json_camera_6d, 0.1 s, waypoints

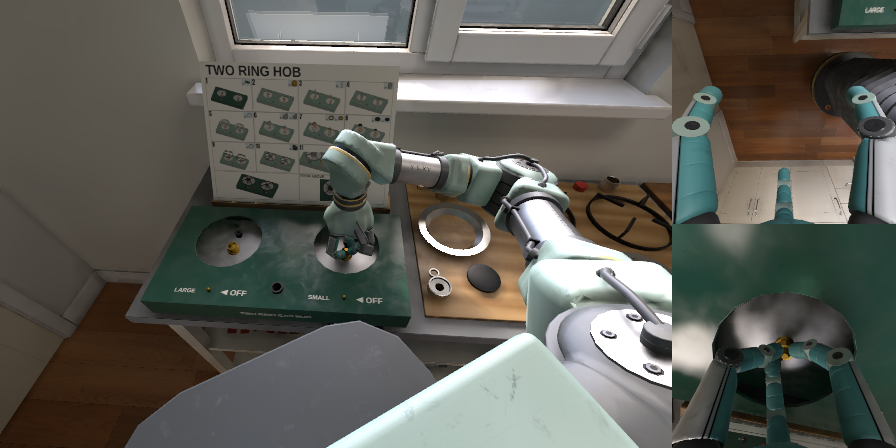R 24 56 634, -1 66 75, -98 -16 13, 10, tips 0 -10 143, 11 9 144, -12 -9 141. L -504 89 284, 0 66 75, 90 -32 28, 142, tips 0 82 147, 71 -41 147, -71 -41 147. Base. Head -25 49. Camera 559, 0 -66 -75
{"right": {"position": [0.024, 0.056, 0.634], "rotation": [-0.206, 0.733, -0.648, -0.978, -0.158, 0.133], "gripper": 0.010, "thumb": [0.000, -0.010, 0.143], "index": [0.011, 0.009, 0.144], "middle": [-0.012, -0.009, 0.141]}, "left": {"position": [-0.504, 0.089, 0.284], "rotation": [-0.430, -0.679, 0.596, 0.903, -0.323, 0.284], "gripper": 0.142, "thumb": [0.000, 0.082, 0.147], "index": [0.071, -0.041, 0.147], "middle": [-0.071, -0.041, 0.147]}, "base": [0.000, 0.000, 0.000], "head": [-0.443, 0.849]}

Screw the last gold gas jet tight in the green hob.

{"right": {"position": [0.022, 0.060, 0.639], "rotation": [-0.187, 0.737, -0.649, -0.982, -0.141, 0.123], "gripper": 0.001, "thumb": [0.000, -0.013, 0.144], "index": [0.010, 0.006, 0.143], "middle": [-0.010, 0.003, 0.142]}, "left": {"position": [-0.505, 0.089, 0.285], "rotation": [-0.430, -0.678, 0.596, 0.903, -0.322, 0.284], "gripper": 0.142, "thumb": [0.000, 0.082, 0.147], "index": [0.071, -0.041, 0.147], "middle": [-0.071, -0.041, 0.147]}, "base": [0.000, 0.000, 0.000], "head": [-0.435, 0.849]}
